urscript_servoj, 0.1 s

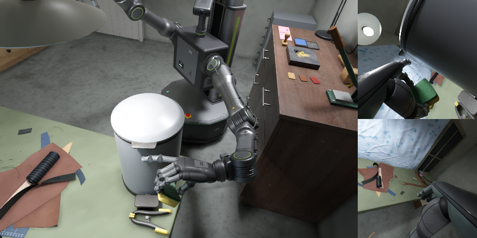R joints 123 9 33 14 -114 25, 709 21 530, 0 0 -100, 100 0 0, 114, tips 18 -13 147, 25 124 148, 5 125 149, -15 125 145, -33 123 122. L joints 43 80 40 120 -72 -83, 671 792 231, 66 -5 -75, -59 59 -56, 89, tips 23 -20 149, 32 -170 115, 4 -82 150, -15 -81 145, -33 -100 130. Torso joints 138. Camera 846 1104 856, -39 -63 -68, -88 48 6
servoj([2.1389, 0.1566, 0.5720, 0.2439, -1.9960, 0.4337]) # right
rq_move(0) # right
set_thumb([0.018, -0.013, 0.147]) # right
set_index([0.025, 0.124, 0.148]) # right
set_middle([0.005, 0.125, 0.149]) # right
set_ring([-0.015, 0.125, 0.145]) # right
set_little([-0.033, 0.123, 0.122]) # right
servoj([0.7521, 1.3887, 0.7009, 2.0912, -1.2630, -1.4452]) # left
rq_move(57) # left
set_thumb([0.023, -0.020, 0.149]) # left
set_index([0.032, -0.170, 0.115]) # left
set_middle([0.004, -0.082, 0.150]) # left
set_ring([-0.015, -0.081, 0.145]) # left
set_little([-0.033, -0.100, 0.130]) # left
set_torso([0.138])

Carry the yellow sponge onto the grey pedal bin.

servoj([2.1383, 0.1568, 0.5739, 0.2440, -1.9971, 0.4339]) # right
servoj([0.7316, 1.4066, 0.7459, 2.1064, -1.2463, -1.4124]) # left
rq_move(90) # left
set_thumb([0.022, -0.025, 0.148]) # left
set_index([0.032, -0.170, 0.116]) # left
set_middle([0.005, -0.079, 0.149]) # left
set_ring([-0.014, -0.079, 0.145]) # left
